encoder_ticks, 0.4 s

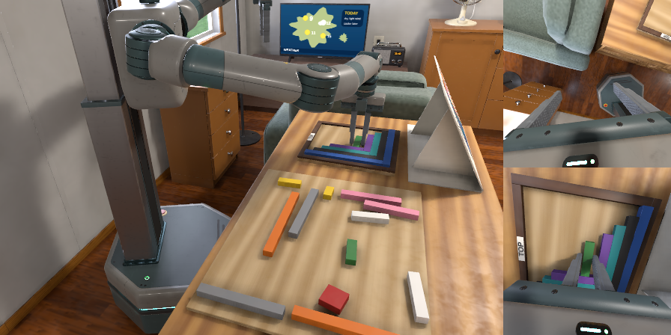R joints 81 23 -87 77 -98 87 -9, 696 -117 30, 0 0 -100, 90 -44 0, 26. L joints 106 68 -78 125 112 -108 62, 433 361 293, 0 0 -100, 0 -100 0, 128. Torso joints 582. Base. Camera 276 -1203 595, 5 86 -51, 100 -7 -3
2964,2305,1057,2927,930,3042,1940,26,3259,2818,1161,3474,3317,819,2752,128,582,0,0,2048

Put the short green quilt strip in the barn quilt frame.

2977,2318,1030,3016,849,3030,2025,26,3259,2819,1161,3475,3318,819,2752,128,582,0,0,2048
